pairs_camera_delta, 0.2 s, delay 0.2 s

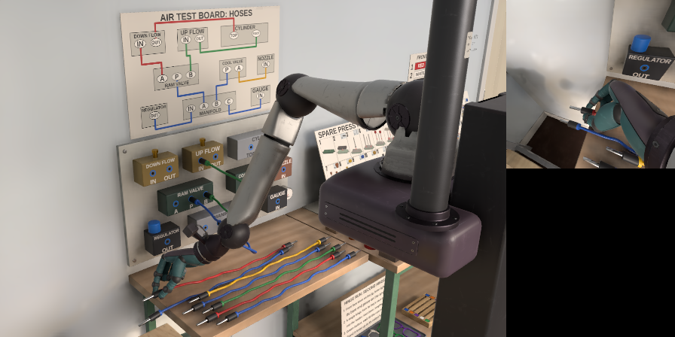R -226 296 1250, -46 88 -12, -69 -26 68, 3, tips 15 34 124, 16 58 125, 6 45 63, -10 42 56, -22 42 51. Base. Camera 1604, 0 -94 -35

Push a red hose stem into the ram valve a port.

position x=+2 y=-52 z=-39 rotation rx=-7.5 ry=-2.6 rz=+7.2 grip=-2 thumb thumb_x=+3 thumb_y=+19 thumb_z=-7 index index_x=+3 index_y=-19 index_z=-8 middle middle_x=+0 middle_y=+0 middle_z=+0 ring ring_x=+0 ring_y=+1 ring_z=-1 little little_x=+0 little_y=+0 little_z=-1 | base forward=+0 left=+0 turn_left=+0.0
